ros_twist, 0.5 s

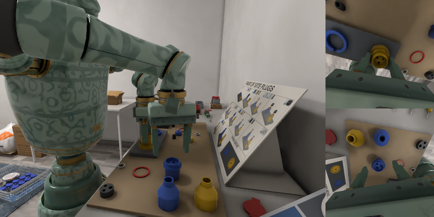R 519 -232 109, -1 1 -100, -93 -37 0, 70. L 403 -66 67, 0 0 -100, 9 -100 0, 51. Camera 572 -614 303, -19 96 -22, 98 19 -1

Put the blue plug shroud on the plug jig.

right_twist: {linear: {x: 0.000, y: 0.004, z: -0.003}, angular: {x: 0.00, y: 0.00, z: 0.00}}
right_gripper: {position: 0.070}
left_twist: {linear: {x: 0.000, y: 0.000, z: 0.006}, angular: {x: 0.00, y: 0.00, z: 0.00}}
left_gripper: {position: 0.064}
